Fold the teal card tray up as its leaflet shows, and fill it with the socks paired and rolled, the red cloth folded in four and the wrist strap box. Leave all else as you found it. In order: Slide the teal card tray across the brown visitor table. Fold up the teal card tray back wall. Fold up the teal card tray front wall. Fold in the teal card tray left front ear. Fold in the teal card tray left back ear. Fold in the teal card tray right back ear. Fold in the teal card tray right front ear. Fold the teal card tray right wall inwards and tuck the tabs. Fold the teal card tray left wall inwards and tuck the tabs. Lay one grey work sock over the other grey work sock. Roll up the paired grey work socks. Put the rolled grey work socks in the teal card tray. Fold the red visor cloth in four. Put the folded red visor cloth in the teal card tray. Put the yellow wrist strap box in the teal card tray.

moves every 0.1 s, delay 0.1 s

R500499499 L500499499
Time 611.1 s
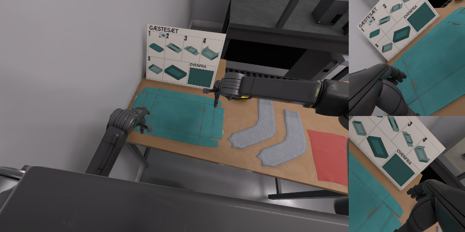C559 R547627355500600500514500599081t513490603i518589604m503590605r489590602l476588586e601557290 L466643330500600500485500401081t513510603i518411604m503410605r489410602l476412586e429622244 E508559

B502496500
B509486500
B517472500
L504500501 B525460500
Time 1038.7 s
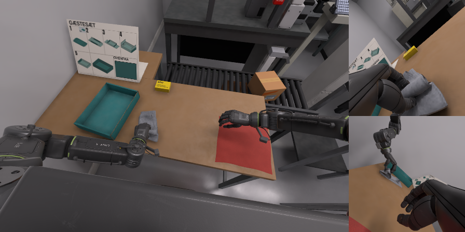C559 R556646328455589513415453525012t512527604i518551605m503551605r489552602l477554591e614563275 L468660327501593536497536407009t513471604i518449606m503449605r489451603l476450592e399592285 E508559

L499503502512499499500t502479491i499513495m501507497e503516483
L499503502514499499500t502483493i499512496m500506498e504518480
L499503501516499500500t501486495i499510496m500505498r501504499l500501500e505519479
L499503501513500500500t501489497i500510497m500505499
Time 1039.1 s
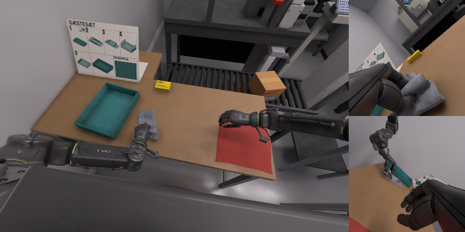C559 R556646328455589513415454525012t512527604i518551605m503551605r489552602l477554591e614563275 L468660328501588547498547412007t513469603i518449606m503450605r489452603l477454592e400596281 E508559

Lt500493498i500508498m500504499
Lt500495499i500507498r500504499
Lt500496499m500504499l500501500
Lt499498499i499506498r500504499
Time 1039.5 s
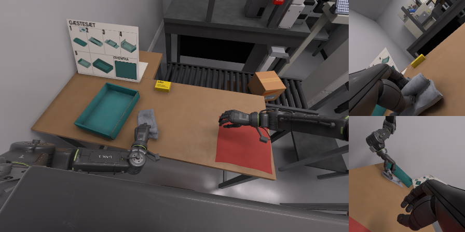C559 R556646328455589513415453525012t512527604i518551605m503551605r489552602l477554591e614563275 L468660328502583555498555417008t514469604i518448606m503450606r489453603l477454592e401599277 E508559

Lt499498500m500503499
Lt499499500
L499501500497500500500i500505499
L499499500494500500500t499499500e497499497
L499496501489500500500e494497495
L500494501485500501500t499499500e492496493
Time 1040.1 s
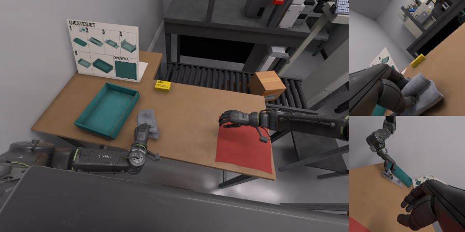C559 R556646328455589513415453525012t512527604i518551605m503551605r489552602l477554591e614563275 L468660328502584554498554416009t513471604i518448606m503450606r489454603l477455592e400599277 E508559

L500491501482500501500r501503499e492494495
L501490500481500501500
L501489500480500500500l500501500
L501489500480500500500r500503499
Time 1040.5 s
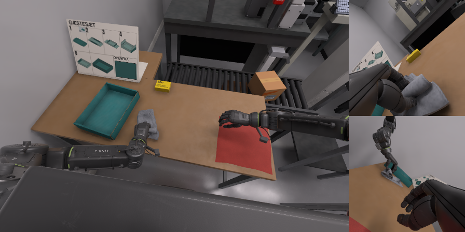C559 R556646328455589513415454525012t512527604i518551605m503551605r489552602l477554591e614563274 L468659328500592539497539408010t513473605i518449606m503451606r489455603l477455592e398598275 E508559

L502490500480500500500
L502490499480500500500
L502491499480500500500
L502491499480501500500
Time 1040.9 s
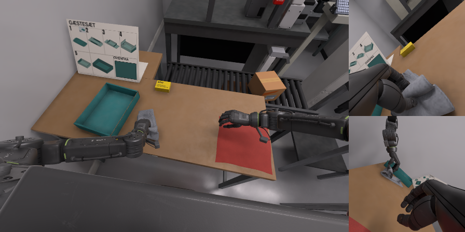C559 R556646328455589513415454525012t512527604i518551605m503551605r489552602l477554591e614563274 L468656327500598519498519402010t513474605i518450606m503452605r489457602l477456592e397595278 E508559

L502492499480501500500e501486520
L502492500480501501500
L501493500480500501500
L501493500480500501500
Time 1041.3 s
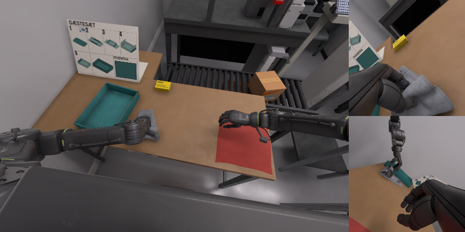C559 R556646328455589513415454525012t512527604i518551605m503551605r489552602l477554591e614562274 L469654327500600498497498400010t513474605i518450606m503452605r489457602l477456592e397591283 E508559

L502494500480500500500
L502495499480500500500
L502496500480500500500e508490519
L502497500480500501500e509487522
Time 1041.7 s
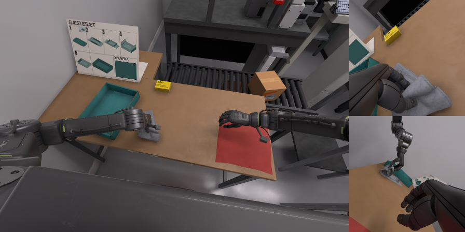C559 R556646328455589513415454525012t512527604i518551605m503551605r489552602l477554591e614562274 L469652326499597478498478403010t513474605i518450606m503452605r489457602l477456592e398589288 E508559

L501497500480500501500e510484524
L501498501480500501500e511484524
L501498501480500500500e512484523
L501498501480500500500e512484522
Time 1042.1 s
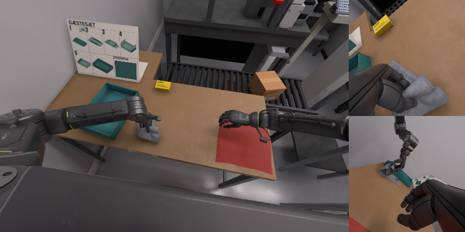C559 R556646328455589513415454525012t512527604i518551605m503551605r489552602l477554591e614562274 L470651325499591458498458409010t513474605i518450606m503452605r489457602l477456592e401584294 E508559

L501498500480500500500e514485522
L502498500480500500500e515486521
L502499500480500501500e517487521
L502499500481500501500e518488520
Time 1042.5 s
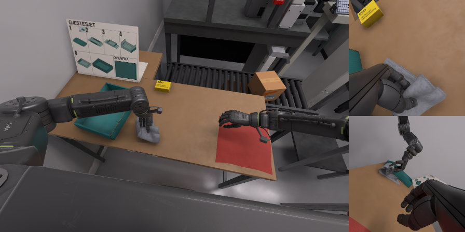C559 R556646328455589513415454525012t512527604i518551605m503551605r489552602l477554591e614562274 L470651325498581442498442419010t513474605i518450606m503452605r489457602l477456592e404580300 E508559

L501499500483500500500
L501498500487500500500e514493513
hold
L500499499496500500500
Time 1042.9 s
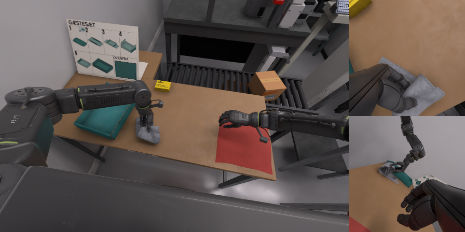C559 R556646328455589513415454525012t512527604i518551605m503551605r489552602l477554591e614562274 L471650325498568427498427432010t513474605i518451606m503452605r489457602l477456592e409577305 E508559

hold
hold
hold
hold
L499500500498499500500
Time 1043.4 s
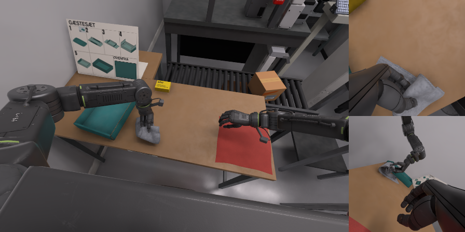C559 R556646328455589513415454525012t512527604i518551605m503551605r489552602l477554591e614562274 L471650325498564423498423436010t513474605i518451606m503452605r489457602l477456592e410576306 E508559

L498501500495498500500e505498504
L497503499491496500500e508496507
L496504499487495500500e511494509
L495505500485494499500e513495510
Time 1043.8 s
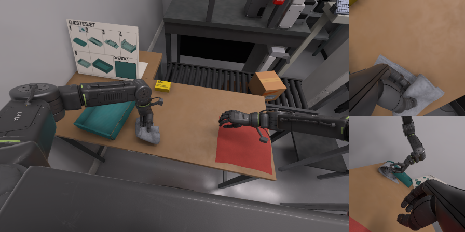C559 R556646328455589513415454525012t512527604i518551605m503551605r489552602l477554591e614562274 L470651325500560420500420440010t513474605i518451606m503452605r489457602l477456592e411576307 E508559

L495505500485493499500e514496510
L494506501485492499500e514496509
L494506502486492499500e515499508
L494506504489492499500e513501506
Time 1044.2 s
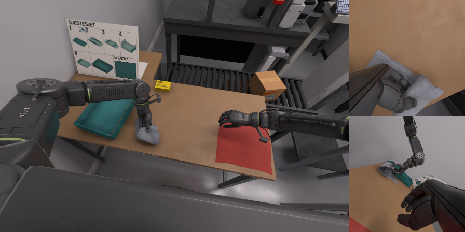C559 R556646328455589513415454525012t512527604i518551605m503551605r489552602l477554591e614562274 L469652324507546412503411454010t513474605i518451606m503452605r489457602l477456592e414574310 E508559

L494506505492492499500e511501505
L494506505494492500500e509501504
L494505505495493500500e507502502
L494505505496493500500e507501503
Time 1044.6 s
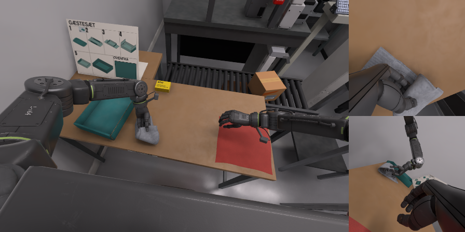C559 R556646328455589513415454525012t512527604i518551605m503551605r489552602l477554591e614562274 L468654326515538408506407463010t513474605i518451606m503452605r489457602l477456592e417574311 E508559

L495505506497494499500e508501503
L495504506498495499500e508501504
L496504506498496500500e509501504
L496504506498497500500e510501504
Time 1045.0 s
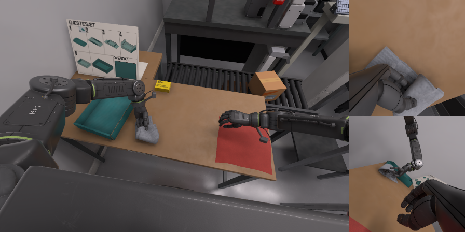C559 R556646328455589513415454525012t512527604i518551605m503551605r489552602l477554591e614562274 L466655328520534408507406467010t513474605i518451606m503452605r489457602l477456592e419575312 E508559

L496504507499497500500e511502505
L497504507499497499500e511502504
L496504507499497499500e511502503
L497503505e510502504
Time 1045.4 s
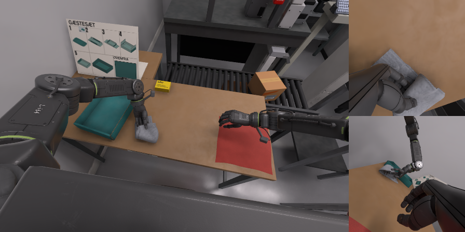C559 R556646328455589513415454525012t512527604i518551605m503551605r489552602l477554591e614562274 L465657330524532408508405469010t513474605i518451606m503452605r489457602l477456592e422575313 E508559

L497502504499499500500e510501503
hold
hold
hold
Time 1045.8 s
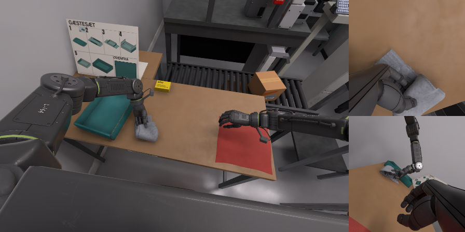C559 R556646328455589513415454525012t512527604i518551605m503551605r489552602l477554591e614562274 L465657332525531408508405470010t513474605i518451606m503452605r489457602l477456592e424575314 E508559

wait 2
L500500500502499500500
L500501501504499501500
L499502501505499501500
L499502501505500502500
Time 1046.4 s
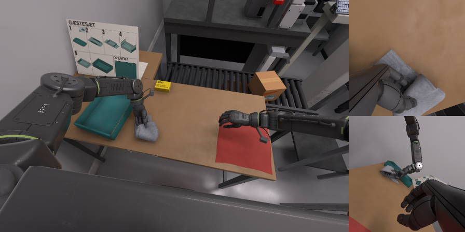C559 R556646328455589513415454525012t512527604i518551605m503551605r489552602l477554591e614562274 L465658332525533409509405469010t513474605i518451606m503452605r489457602l477456592e424574314 E508559

L499501501504500501500
hold
hold
hold
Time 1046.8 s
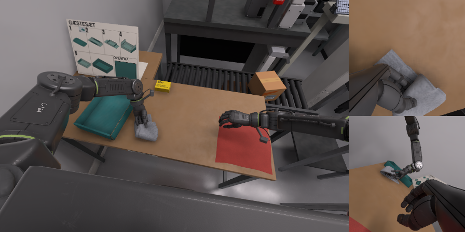C559 R556646328455589513415454525012t512527604i518551605m503551605r489552602l477554591e614562274 L465658333525537410510407464010t513474605i518451606m503453605r489457602l477456592e423574314 E508559

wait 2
L499499499502501501500
L499498500504501501500t500498499i500500499m500498500r500497500l499497500
L499498501506502501500t500502499i500495499m500493500r500490500l499491500
L500497501506502501500t500505499i500491499m500490500r500486500l500484500
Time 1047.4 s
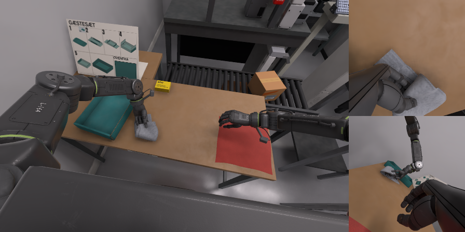C559 R556646328455589513415454525012t512527604i518551605m503551605r489552602l477554591e614562274 L465658333524538411510408463010t513474605i518451606m503453605r489457602l477456592e422573314 E508559

L500497501506502501500t500506499i500492500m500490500r501490500
L499497501506501502500t500505500m500491501r500492500
L499497501507501502500t500502500m501492500l501497499
L499498501506501502500r500497500
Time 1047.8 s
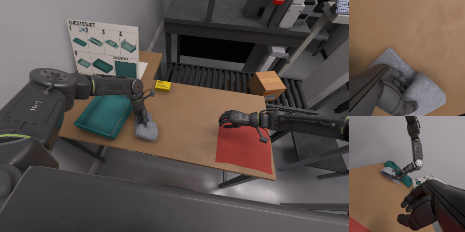C559 R556646328455589513415453525012t512527604i518551605m503551605r489552602l477554591e614562274 L464658334522545413511411457024t513480604i518442605m503444605r490444602l477441592e420571314 E508559

L500498501505501501500m500495500
Lm500496501l500499500
Lm500497501
Lm500498501
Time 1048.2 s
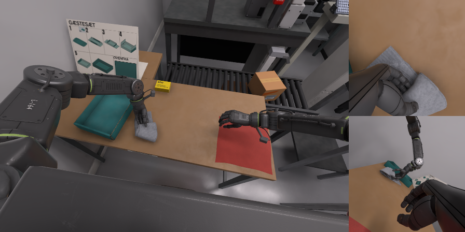C559 R556646328455589513415454525012t512527604i518551605m503551605r489552602l477554591e614562274 L464657334520550416512413452027t513480604i518442605m504440604r490441602l477440591e419569314 E508559

Lt500499500m500498501r500502500l500502500
Lt500494499i500503500m500501500r500504500l500504500
Lt501492498i500504499
L499499500501501500500t500497500i499500500m500499500r500499500l500499501
L499499503503502501500t500508501i500492500m500494500r500492500l500493500
